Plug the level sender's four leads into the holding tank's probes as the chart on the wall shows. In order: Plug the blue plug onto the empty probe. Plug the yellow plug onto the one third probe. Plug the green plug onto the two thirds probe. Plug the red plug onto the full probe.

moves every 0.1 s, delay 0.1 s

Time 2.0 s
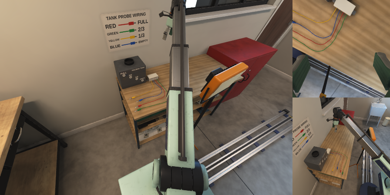C548 R542588485484598510555500584096e549542456

hold
R493497499500499500500
R481493499501497500500
R465486498502495500500
R452481496503494500500
R449479496503493500500
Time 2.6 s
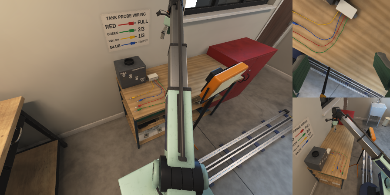C548 R533585484484598511551499586096e541540455

R454482496502494500500
R467487498502496500500
hold
hold
hold
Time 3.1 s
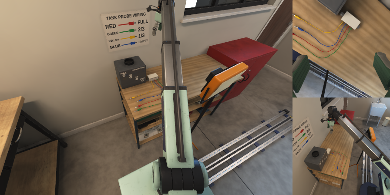C548 R521580483484598513547496588096e530535454

R499500500
hold
hold
B500495500
B500483500
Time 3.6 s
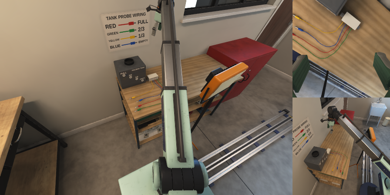C548 R521580483484598513547496588096e530535454

B500467500
B500454500
B500446499
B500445499
B500450500
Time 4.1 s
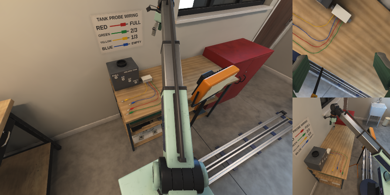C548 R524580484483598513546496589096e534536455

B500462500
B500477500
hold
hold
hold
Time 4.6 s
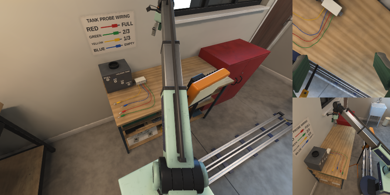C548 R521580483483598513546496589096e530535453

hold
hold
hold
R492504490500497502497
R483509479500494504491
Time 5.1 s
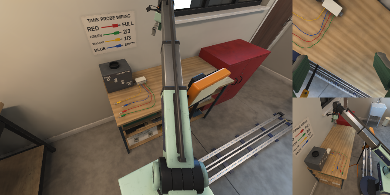C548 R521580483483598513545496589095e531535453

R472518466501490507500
R466525458501488509494
R464534454500486511500
R464540454499485511495
R465545456499485511500
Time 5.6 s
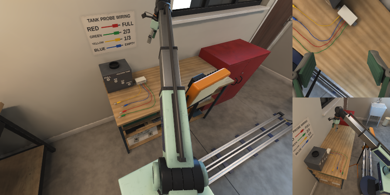C548 R509590467470595509530500595076e527546439

R467548458499485511494
R469550460499484512500
R471553461499484512494
R472555463499485512500
R473557465499485511495
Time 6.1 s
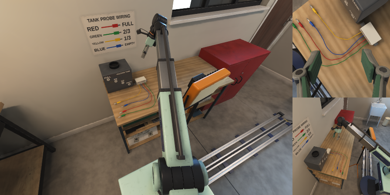C548 R496610451454589500509505599064e524568428

R474558466499485511500
R476558467499485511494
R477559468498485511500
R477559468498485511495
R477560469498485511500
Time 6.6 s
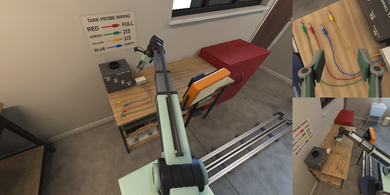C548 R487634438443581487487506599048e521593421

R477560469499485511494
R478560468499485511500
R478560469499485511494
R478560469498486511500
R478560470498486511500
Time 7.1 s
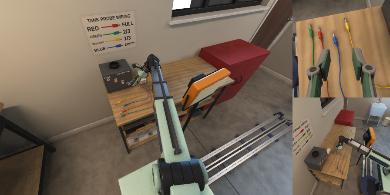C548 R478658425435571473466505594036e517618416

R479557473498486511500
R480554476499487510500
R482552480499488509500
R483549483499490508500
R485543487499493506500
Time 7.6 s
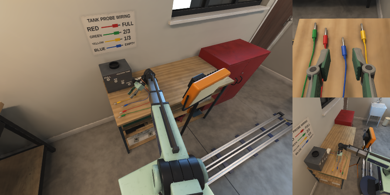C548 R470680416432561460450501587036e512642414

R488534491
R492521495500498501500
R496511497
hold
hold
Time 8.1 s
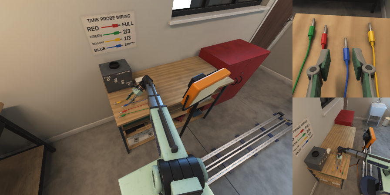C548 R466689413431559457447500585036e510651414

hold
R496508500
R491515500
R487522500
R486524500
R489522499
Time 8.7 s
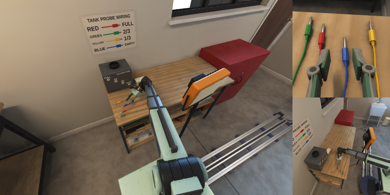C548 R464693413432559457447500585036e507656414

R493520499
R496516498
R498512499
hold
hold
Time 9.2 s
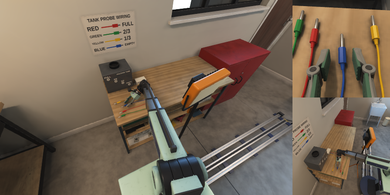C548 R461700413432559457447500585036e505661414

hold
R500501500500500499464
hold
hold
hold
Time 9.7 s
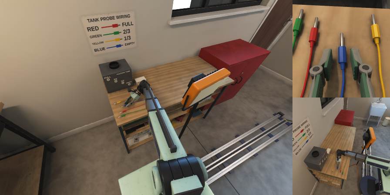C548 R461700413432559457447500585013e505661414

hold
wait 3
R499495500500504500500
R499489500500508500500
R499482501500515500500
R500477502500520500500
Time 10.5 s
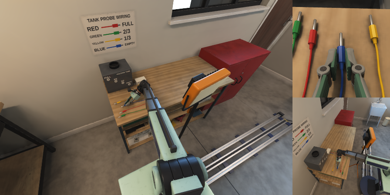C548 R461698413429560462453500588013e506658411

R500476505500524500500
R501477507500526500500
R503480512500526500500
R504483516500526499500
R505488520500526499500
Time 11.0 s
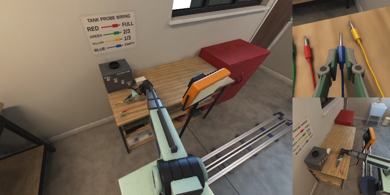C548 R462689417421560488485501599013e511650400

R506493523500526499500
R507497524500527499500
R508500525501527499500
R508501525501526499500
R507501525501526499500
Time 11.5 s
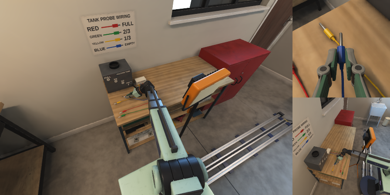C548 R464688426423561516521501598013e512648393

R507501526500526499500
R508501526500526499500
R508501526500526499500
R509502526500526499500
R509502526501527499500
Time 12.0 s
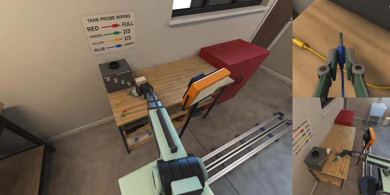C548 R467689436434562542554500584013e510648389

R508501526501527499500
R507501526501526499500
R505502527501526500500
R503503529502526501500
R499504529503525502500
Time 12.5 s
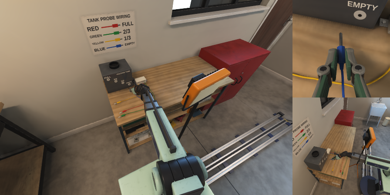C548 R470690447454562563580499560013e502649388

R497504526503520502500
R495504521503515502500
R496503514
hold
hold
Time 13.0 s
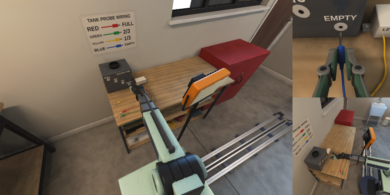C548 R468691455466559573590500543013e495652390

hold
hold
R498500503500501501500
R496500506
R495500509
R495500511
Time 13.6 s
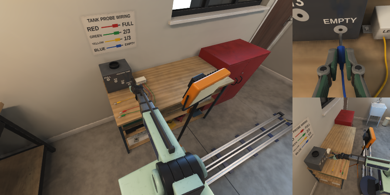C548 R467691457466559573591500542013e494652392

R495500512
R494500514
R493500516
R492500517
R491500518
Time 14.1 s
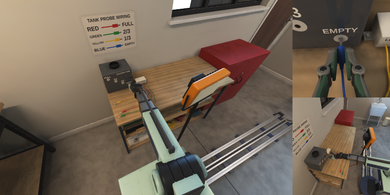C548 R465691462466559573591500542013e492652397

R492500517
R493500516
R495500511
R499500503
R500500500
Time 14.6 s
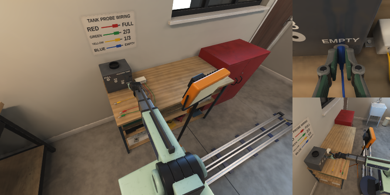C548 R464691465466560573591500542013e490652400

R501500498
R501500497
hold
hold
R501500497500500500523
hold
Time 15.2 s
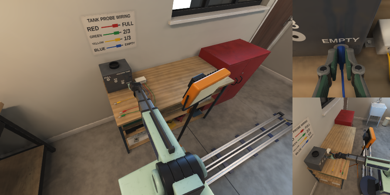C548 R464691464466559574591500542013e491653399

hold
hold
hold
hold
R501498499
R502490496
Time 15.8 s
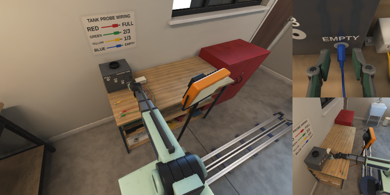C548 R464691464466559574591500542036e491653399

R503483492499497500500
R502479487499491499500
R499480483498483498500
R495485480498477498500
R492490478499474499500
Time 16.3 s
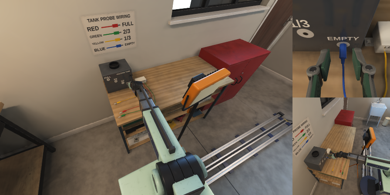C548 R465685459459560569586500551036e496646397

R490495478499474500500
R489498477500474500500
R488500478500474500500
R488501478500473501500
R489502479500473501500
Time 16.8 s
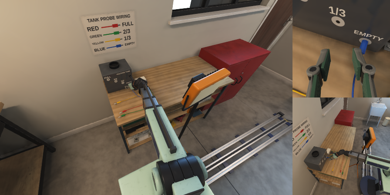C548 R461683450439562550563500578036e502645399

R489503479500473501500
R489503479500474501500
R489503479500474501500
R490503479500474502500
R490504479500473502500
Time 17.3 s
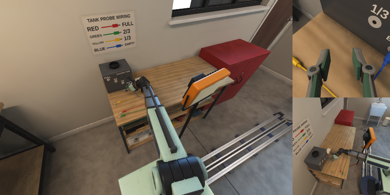C548 R456684442425561525531500595036e505646404

R490504479500473501500
R490505479500473501500
R490505480500474501500
R491506480499474501500
R491506480499474501500
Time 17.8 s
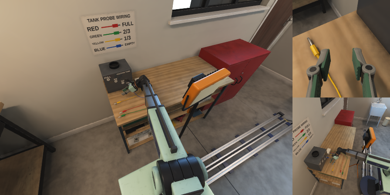C548 R452686434420559496495500600036e503649413

R492506480500474501500
R492506480500474501500
R492507481500475501500
R492507483499478501500
R493506485499483501500
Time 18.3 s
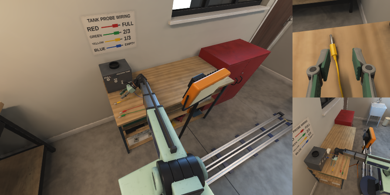C548 R449689426425558469461500592036e497652420

R496504490
R498502494500495500500
R500501498
hold
hold
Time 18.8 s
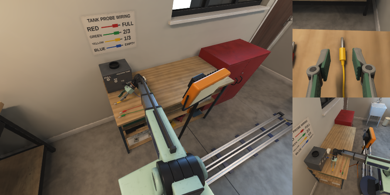C548 R448690422429558460451500587036e494653422

R495510498
R491519495
R488526494
R489526495
R492521496
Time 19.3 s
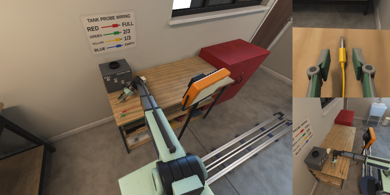C548 R445697421429558460451500587036e492658420

R495516498
hold
hold
hold
R500501499500500499490
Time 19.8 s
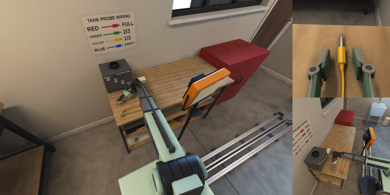C548 R444701420429558460451500587036e491662420

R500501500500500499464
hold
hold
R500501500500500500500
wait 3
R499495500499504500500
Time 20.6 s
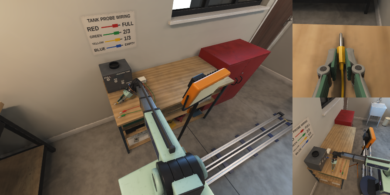C548 R444700421429558460451500587013e491662420

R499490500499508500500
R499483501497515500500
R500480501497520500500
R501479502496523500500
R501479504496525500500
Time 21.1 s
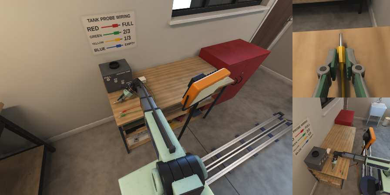C548 R443696421424557470465503594014e494657413

R503480506495525500500
R504481508495526500500
R506483511495526500500
R508484513496526500500
R509487515496525501500
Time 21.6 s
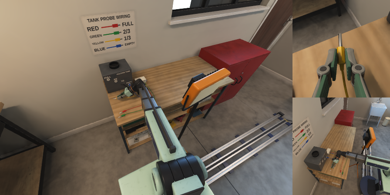C548 R445688424418557494499510600013e498651403

R510489516496525501500
R511491517495525501500
R512493518495526501500
R512493518495526501500
R512494519496526501500
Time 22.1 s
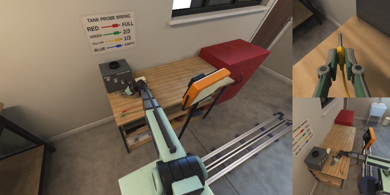C548 R449684430419556519533516593013e501647395

R512494518496525501500
R513494519496525501500
R513494519496525502500
R512494519496526502500
R510494520497526503500
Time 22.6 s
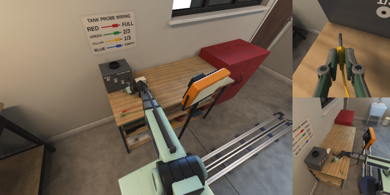C548 R454682438429557542562522575013e500645390

R508496521497526503500
R504498523497526504500
R501500523497524504500
R498501521498520504500
R496502517499514503500
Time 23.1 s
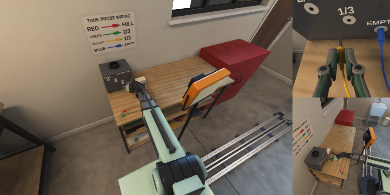C548 R456681447444556561583529548013e494645388

R497501512500509502500
hold
hold
hold
hold
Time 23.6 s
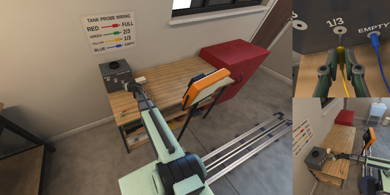C548 R455681450450555567587531540013e492645389

hold
R499501502499500500500
R497501504498501500500
R496501507
R495500509499501499500
R494500511
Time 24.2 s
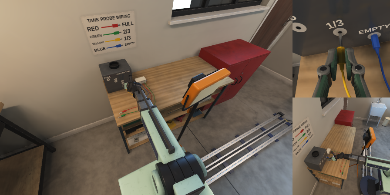C548 R454681452451556566587531538013e490645391

R494500514
R493501516
R492500517
R492501519
R492501518
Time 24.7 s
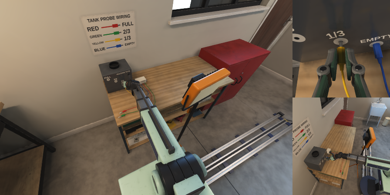C548 R452681457451558565587531538013e488645397

R493501517
hold
R498501505
R501501499
R501501497
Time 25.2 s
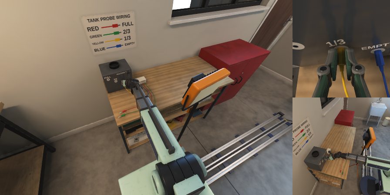C548 R451681459451557566587531538013e487645399

R502501497
hold
R502501497
hold
hold
R502501497499500500511
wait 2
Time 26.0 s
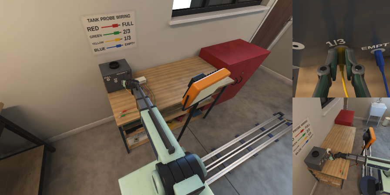C548 R451681459451556566587531538013e487645398

hold
hold
hold
R501495498
R502488494
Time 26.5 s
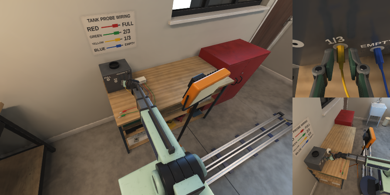C548 R451681458451557566587531538024e488645398

R504481488501496499500
R506478480502488497500
R506481473502482496500
R506488468502478496500
R504495465503476497500
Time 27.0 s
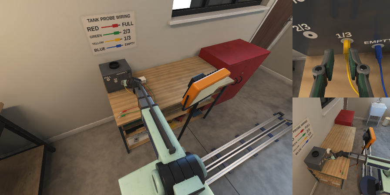C548 R453674450443558559581527552024e493639393

R505499464503475497500
R504501463504475497500
R504502463504475498500
R504502463504475498500
R504502464504475498500
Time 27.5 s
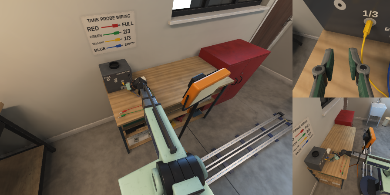C548 R455674436429558540560521577024e502639389

R505503464504475498500
R505504464504475499500
R505506464504475499500
R505507465504475499500
R505508465504475499500
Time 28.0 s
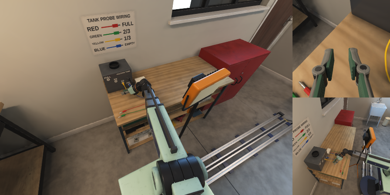C548 R457676421420558517531515594024e508640387

R505508466504476499500
R505509466504476500500
R505510466504475500500
R505512467504475500500
R505513467504475500500
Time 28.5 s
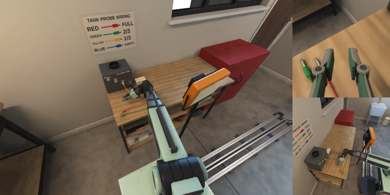C548 R459680408419558494498509600024e510643387

R505514468504475500500
R505515468504475500500
R505516469504475500500
R505517469504475500500
R505516472504478500500
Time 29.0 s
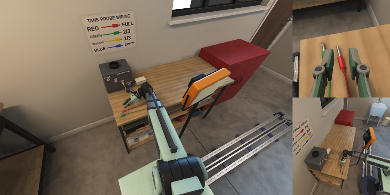C548 R461686395425559470465503594024e509648388

R505515475503482500500
R503510482502488500500
R502506489
hold
hold
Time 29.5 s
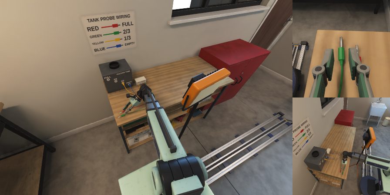C548 R463690388430560460450500587024e507651387

hold
hold
R496510497
R492519495
R489526494500501500500
R490526495
